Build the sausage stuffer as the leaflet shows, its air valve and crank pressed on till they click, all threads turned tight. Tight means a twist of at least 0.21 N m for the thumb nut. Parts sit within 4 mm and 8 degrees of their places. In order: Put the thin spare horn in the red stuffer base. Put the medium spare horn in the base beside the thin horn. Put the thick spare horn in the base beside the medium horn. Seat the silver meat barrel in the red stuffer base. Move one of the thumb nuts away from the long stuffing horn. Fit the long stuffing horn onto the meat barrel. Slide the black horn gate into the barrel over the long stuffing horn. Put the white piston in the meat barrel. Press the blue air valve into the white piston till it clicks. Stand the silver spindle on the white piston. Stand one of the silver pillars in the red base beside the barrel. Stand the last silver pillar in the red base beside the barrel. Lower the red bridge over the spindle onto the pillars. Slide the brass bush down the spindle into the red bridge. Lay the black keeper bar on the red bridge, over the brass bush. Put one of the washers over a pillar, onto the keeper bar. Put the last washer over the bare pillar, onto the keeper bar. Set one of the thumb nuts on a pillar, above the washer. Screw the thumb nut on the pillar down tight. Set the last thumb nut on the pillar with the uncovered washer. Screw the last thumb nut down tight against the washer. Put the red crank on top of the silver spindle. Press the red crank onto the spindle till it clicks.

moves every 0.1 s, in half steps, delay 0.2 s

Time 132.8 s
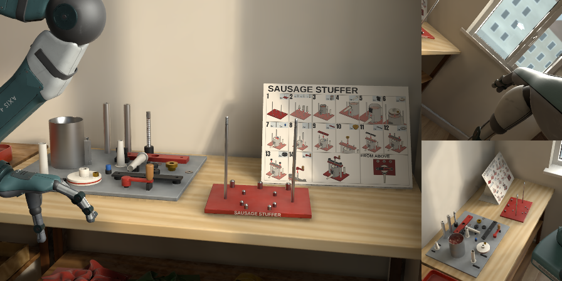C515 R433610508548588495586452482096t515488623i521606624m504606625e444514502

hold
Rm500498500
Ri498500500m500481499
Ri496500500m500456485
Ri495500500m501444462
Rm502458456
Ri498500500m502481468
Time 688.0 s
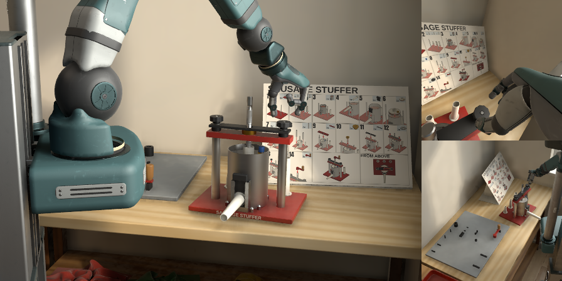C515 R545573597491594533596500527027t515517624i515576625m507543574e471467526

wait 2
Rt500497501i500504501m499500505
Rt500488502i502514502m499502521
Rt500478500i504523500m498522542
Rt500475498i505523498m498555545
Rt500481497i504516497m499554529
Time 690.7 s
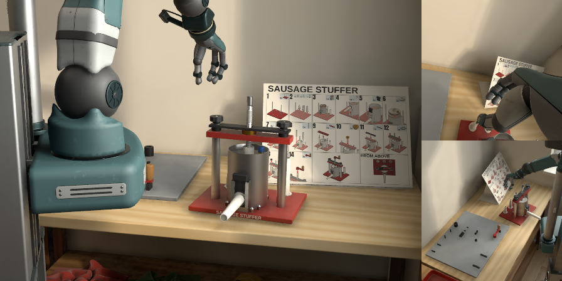C515 R493558626484597516565498576030t515524624i521569625m504570625e456464524

R380506522497468497500
R380514515499468497500
R388534511497470497500
R400556507497472497500
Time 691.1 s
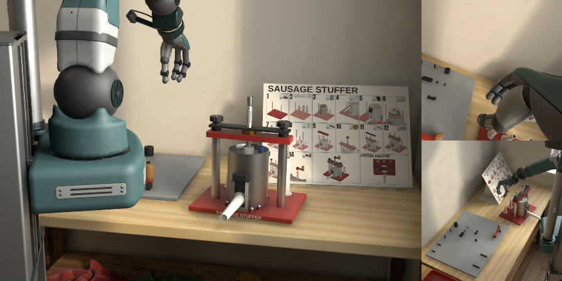C515 R471559631484598510546499589031t515524624i521570625m504570625e452464524

R420580502497476495500
R441598501499480496500
R465608499499486496500
R483612501499490496500
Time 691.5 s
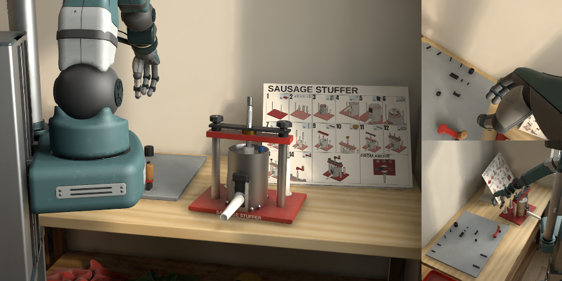C515 R454571632486599505529499596032t515523624i521570625m504570625e450465530

R492614500499492496500
R496612499499494496500
R498612499499494496500
R500608500499494496500
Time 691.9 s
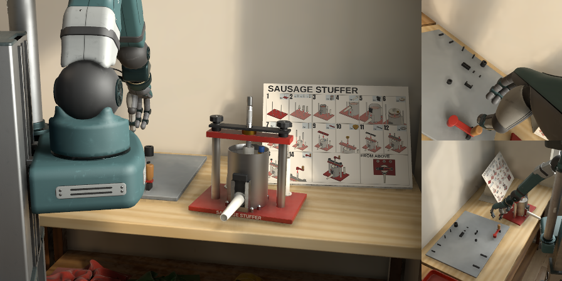C515 R450594632489599503522500598032t515523624i521570625m504571625e450471546

R500588500499496497500
R501564498
R501534498
R501512498
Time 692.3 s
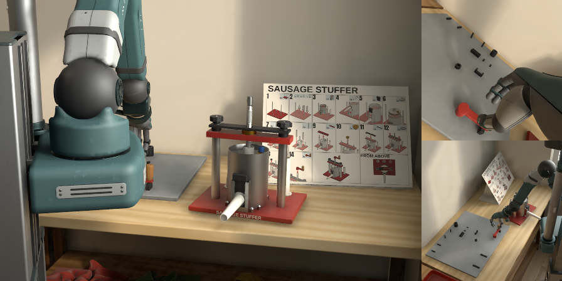C515 R450614632491600501518500598032t515523624i521570625m504571625e451482562

hold
hold
R500522500
R500546500500498500500
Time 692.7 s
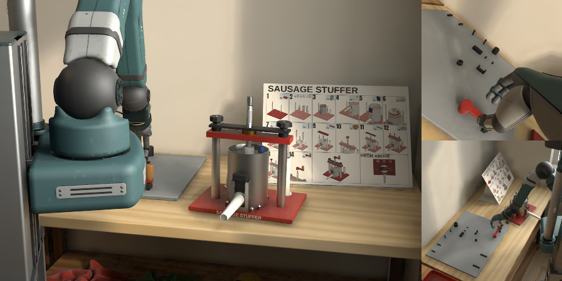C515 R450617632491600502518500598032t515523624i521570625m504571625e451485565

R500552500
R500542500
R501524498
hold
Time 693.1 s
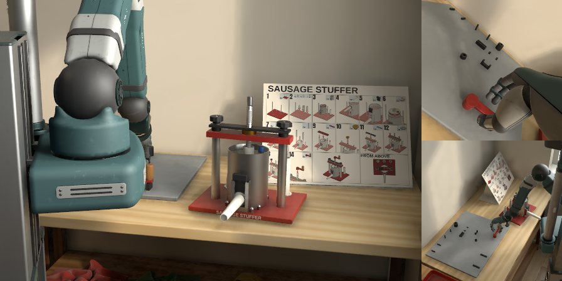C515 R450624632491600501518500598032t515523624i521570625m504571625e451490570

R500500500500500500500
Rt500504500i500496500m500495500
hold
Ri500496500m500495500
Rt500503500i500496500m500495500
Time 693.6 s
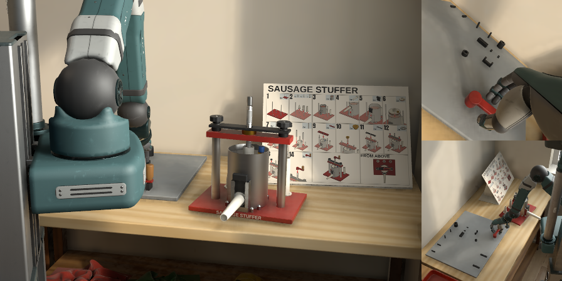C515 R450627632491600501518500598030t515524624i521569625m504570625e451492572

Rt500503500i500496500m500495500
Ri500496500m500495500
Rt500503500i500496500m500495500
Rt500503500i500496500m500495500
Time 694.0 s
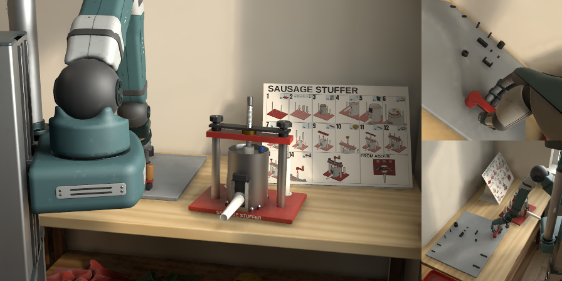C515 R450627632491600501518500598020t515528624i521564625m504563625e451492572

Rt500503500i500496500m500495500
Rt500499500i500496500m500500499
Rm500501499
Rt500511497i500495498m500496498
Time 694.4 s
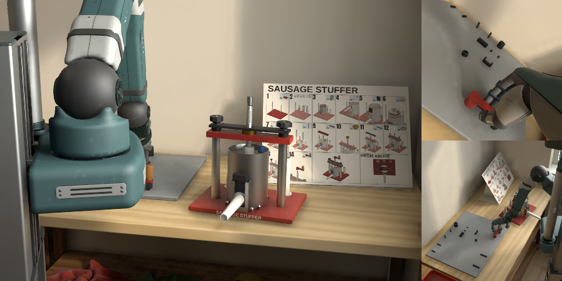C515 R450627632491600501518500598014t516530624i521560625m504559626e451492572

Rt502522493i500489495m500491497
Rt503529489i499484493m500489496
Ri499484493
Ri499483493m501490495
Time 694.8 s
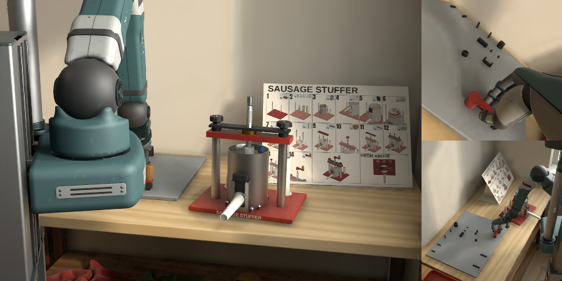C515 R450627632491600501518500598011t516531624i521558625m504558625e451492572

hold
hold
hold
R500478500
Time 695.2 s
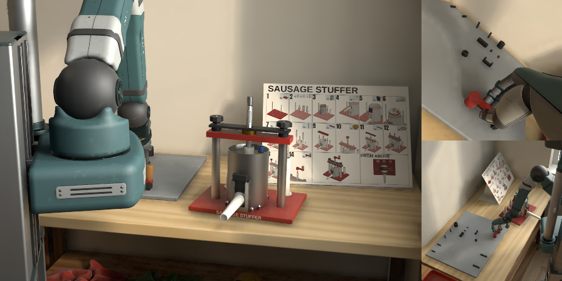C515 R450627632491600501518500598010t516532624i522557625m504557625e451492572

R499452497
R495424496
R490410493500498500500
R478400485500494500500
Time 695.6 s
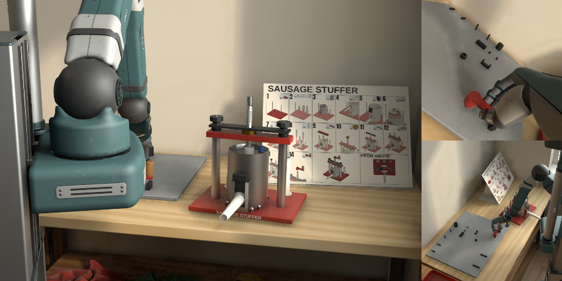C515 R450623632491600501518500598010t516532624i523557625m504557625e451489569

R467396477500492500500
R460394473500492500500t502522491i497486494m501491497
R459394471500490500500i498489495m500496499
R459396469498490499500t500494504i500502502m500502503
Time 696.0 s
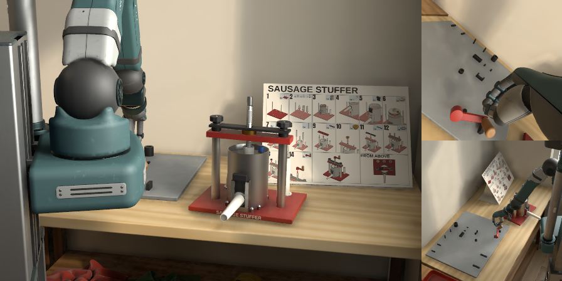C515 R447606630491600502515500599000t516544620i522551623m504551622e449476554

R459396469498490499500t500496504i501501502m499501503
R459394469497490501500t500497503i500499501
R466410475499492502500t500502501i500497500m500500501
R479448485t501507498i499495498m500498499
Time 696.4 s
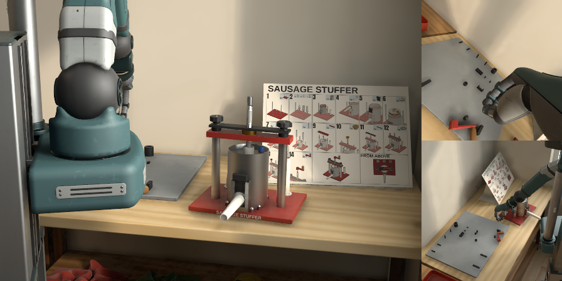C515 R440584624492600501509500600000t515542622i521553624m504550623e447466533

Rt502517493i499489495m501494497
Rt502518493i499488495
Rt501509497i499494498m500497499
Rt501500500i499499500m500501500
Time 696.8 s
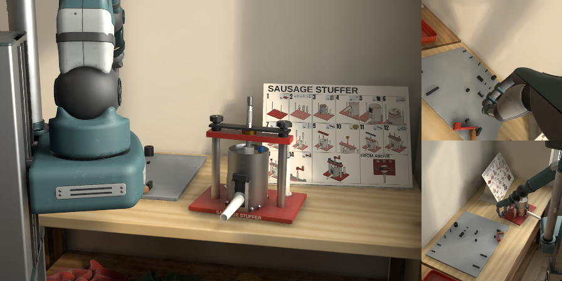C515 R434570620491600501505499600000t515542624i521551625m504550625e446463522

R501500498500500500500i499500500
Rt500494501i500509502m500497497
Rt500480503i500526504m501489483
Rt498461502i498541501m502488464
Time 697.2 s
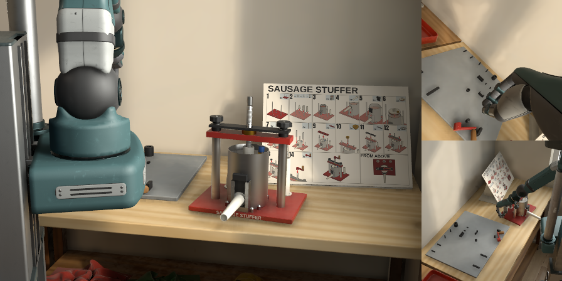C515 R434570620491600501504500600000t515542624i521552625m504549625e446463522

Rt500459500i496538498m502497457
Rt501467498i496527496m501503471
Ri496516496
Rt500488497m500502497
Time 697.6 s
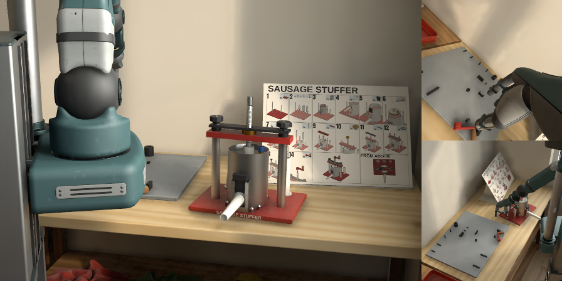C515 R434570620491600501504500600039t514509627i520589628m506537590e446463522

Rm500502497
Rt500496499m500502497
hold
R502502501502502501500t500512501i499494501
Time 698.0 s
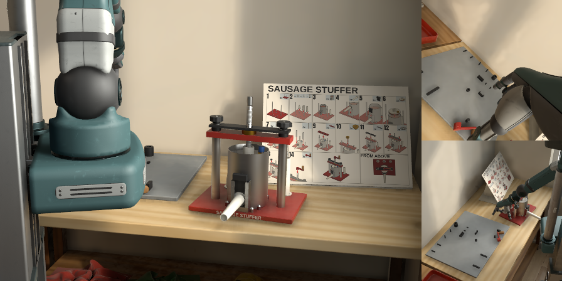C515 R434570620491600501504500600069t515489623i516605624m506542576e446463522

R508510500503508505500t500512501i499489501
R515524498505516510500t500514501i500487501
R523536499509522513500t500511500i500487500
R528544498512528516500t500512500i500487500
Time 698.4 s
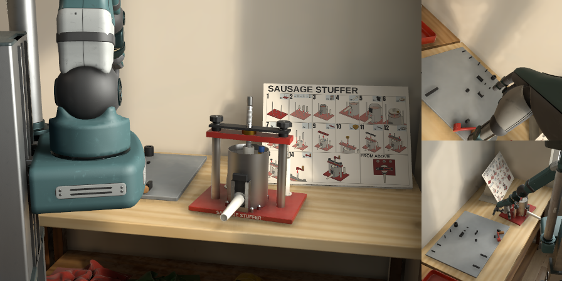C515 R434570620491600502505499600063t515494624i515601625m506544574e446463522

R530546497513530519500t500512500i500488500
R533548495515530519500t500512500i500488500
R533548495515530519500t500511500i500488500
R533550495514530521500t500509500i500495500
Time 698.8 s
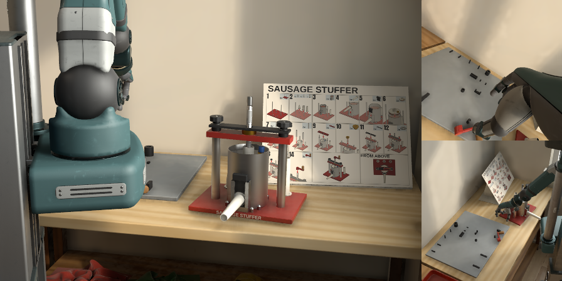C515 R439579620480597512525494597037t515511624i515582625m506544574e447464527

R533550495514528521500t500502500i500495500
R533550494514528521500t500502500
R531550493514528521500i500496500
R533550494516528522500t501511498i501489498m500500498
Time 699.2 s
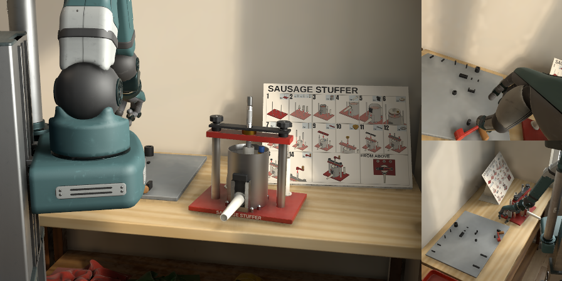C515 R445589620470592527546489588022t515521625i515573625m506544574e449467537

R531552493516526522500t500506499i500494499m500500499
R531550493517524520500t499500500i500502500m499500500
R525540493514520517500t499496501m500500501
R516522495t500496501m500500501
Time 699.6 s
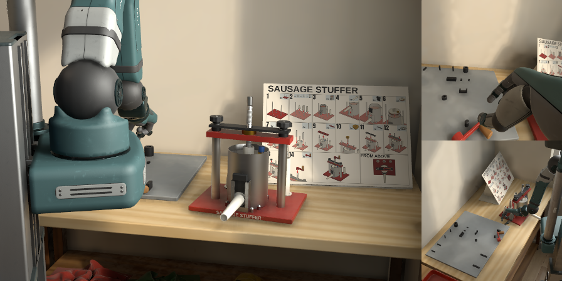C515 R450597619464584541561489578013t515526624i516566625m506544573e452475552

R505506497503504503500
hold
hold
hold
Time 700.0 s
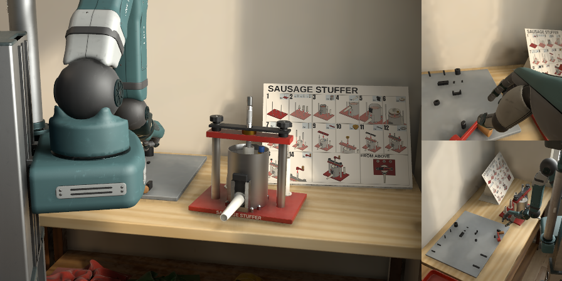C515 R454604619461576551571489570018t515524625i516570625m506544574e455481560

B499500500
R500500500 B490500500
B475500500
B459500500
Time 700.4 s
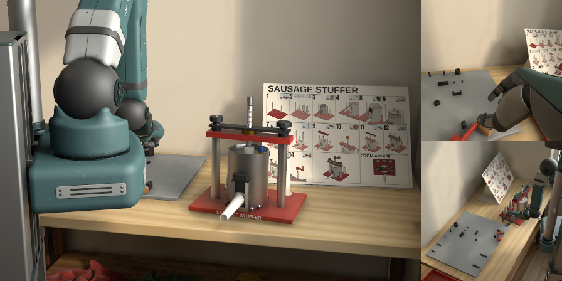C515 R454604618461576551571489570018t515524625i516570625m506544574e455481560

B448500501
B443500501
B445500501
B453500500
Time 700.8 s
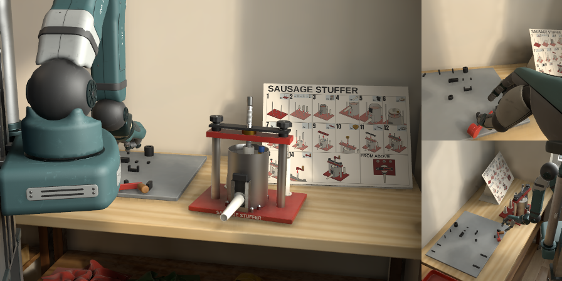C515 R440604616461576551571489570018t515524625i516570625m506544574e441481557

B466500500
B482500500
hold
hold
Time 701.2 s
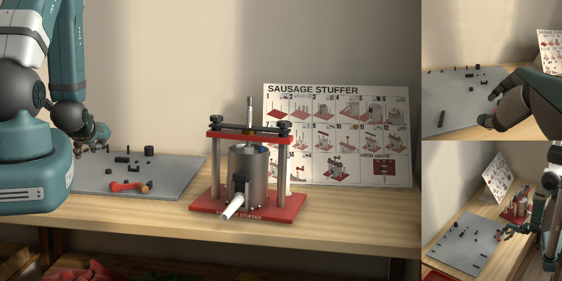C515 R422604612461576551571489570018t515524625i516570625m506544574e422481553

hold
hold
hold
hold
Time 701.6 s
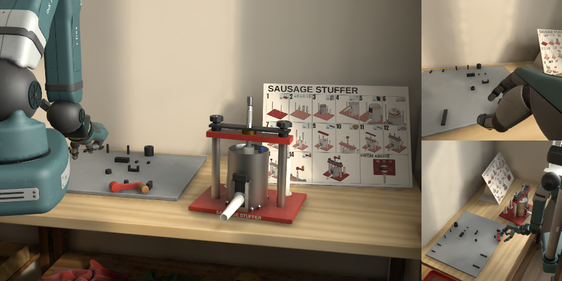C515 R420604611461576551571489570018t515524625i516570625m506544574e421481553

R525506508497506501500
R551512518497514501500
R580520525497520503500
R597522526495524503500
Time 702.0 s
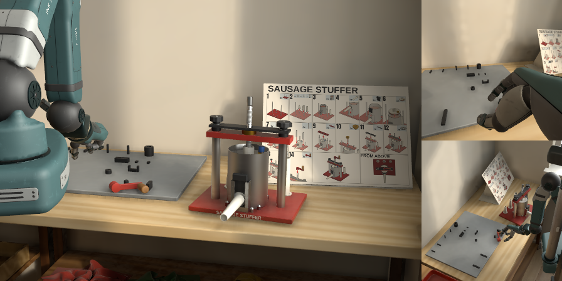C515 R420604611461576551571489570018t515523625i516570625m506544574e421481553

R608524523494526505500
R612524518494526505500
R607534512494524505500
R598544507495522503500
